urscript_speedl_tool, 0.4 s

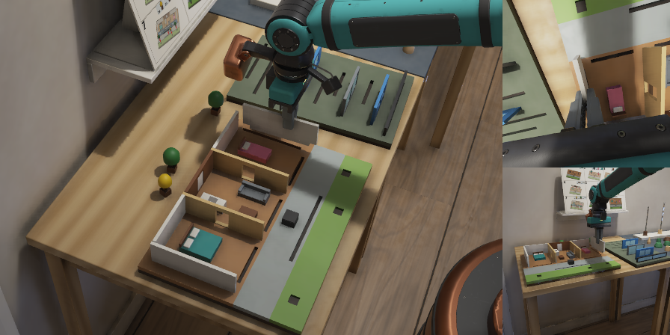R 121 982 979, 5 100 -3, -40 0 -92, 5. Camera 1830, 4 75 66, 100 -5 0

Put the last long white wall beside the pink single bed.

speedl(in_tool([-0.002, 0.002, 0.006, 0.00, 0.00, 0.00]), a=5)
rq_move(254)
